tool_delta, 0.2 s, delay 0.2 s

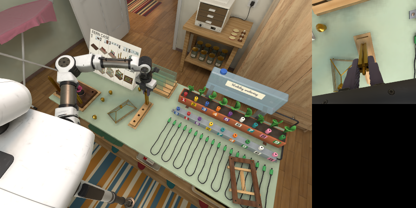R -45 773 600, 0 100 0, 86 0 -51, 18. Base. Camera 916, 1 83 56, 100 -1 0

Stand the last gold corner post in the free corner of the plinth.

R499499474500500500482 B500500500
